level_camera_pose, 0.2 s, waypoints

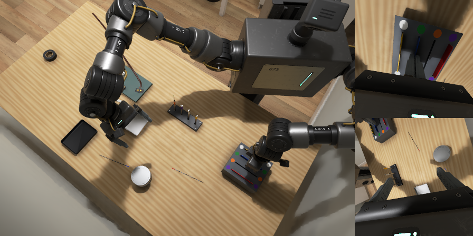R -143 788 269, 45 89 -13, -67 24 -70, 110. L 305 988 205, 0 100 0, -60 0 -80, 1. Base. Camera 1068, 0 93 38, 100 0 0
R464697317545589487433524430110 L576747301500600500440500420001 B500500500

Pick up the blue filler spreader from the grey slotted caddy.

L577746301500600500440500420000
